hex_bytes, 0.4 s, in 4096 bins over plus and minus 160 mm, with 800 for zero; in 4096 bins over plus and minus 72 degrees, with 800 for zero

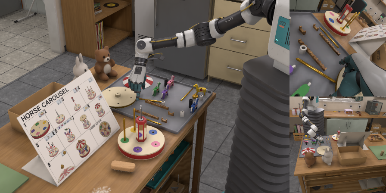R -24 1016 1629, 0 100 0, -27 0 -96, 71, tips 15 -12 123, 15 104 124, 6 43 74, -10 40 66, -21 39 60. Base. Camera 1860, 0 54 84, 100 0 0

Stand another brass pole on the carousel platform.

8B080187F7FE7FF7EE8CF8028D57A88007337BD800800800800800800800800800800800800
